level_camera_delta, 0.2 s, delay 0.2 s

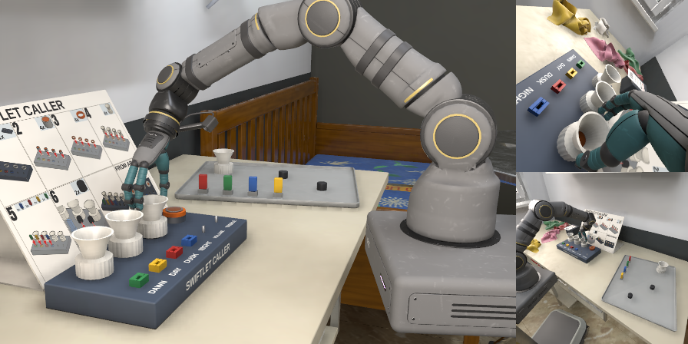R -184 286 944, 0 100 1, -47 0 -88, 62, tips 13 2 104, 20 78 106, 5 77 105. Base. Camera 395, 0 24 97, 100 -1 0

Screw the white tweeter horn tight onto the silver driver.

R501500502500461499493t500501500i500492499m501497500 B500500500
